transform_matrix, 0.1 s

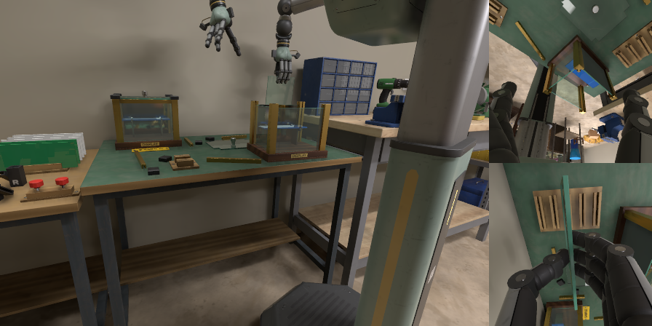R 604 -292 1077, -1 0 -100, -96 27 1, 0, tips 0 -8 144, 23 7 146, 0 7 146, -23 7 147. L 579 51 1171, -27 -12 -95, 36 -93 2, 126, tips 0 76 145, 23 -102 129, 0 -74 147, -23 -101 130. Base. Camera -238 667 1027, 72 -63 -29, -65 -76 3
right matrix: -0.272 -0.962 -0.009 0.604 -0.962 0.272 -0.002 -0.292 0.005 0.008 -1.000 1.077; gripper: 0.000; thumb: 0.000 -0.008 0.144; index: 0.023 0.007 0.146; middle: 0.000 0.007 0.146; ring: -0.023 0.007 0.147
left matrix: 0.893 0.360 -0.271 0.579 0.338 -0.933 -0.125 0.051 -0.298 0.020 -0.954 1.171; gripper: 0.126; thumb: 0.000 0.076 0.145; index: 0.023 -0.102 0.129; middle: 0.000 -0.074 0.147; ring: -0.023 -0.101 0.130
base: 0.000 0.000 0.000

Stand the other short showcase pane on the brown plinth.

right matrix: -0.178 -0.984 -0.020 0.588 -0.984 0.178 -0.009 -0.286 0.012 0.018 -1.000 1.126; thumb: 0.000 0.024 0.123; index: 0.023 -0.011 0.137; middle: 0.000 -0.010 0.137; ring: -0.023 -0.013 0.137
left ring: -0.023 -0.103 0.128
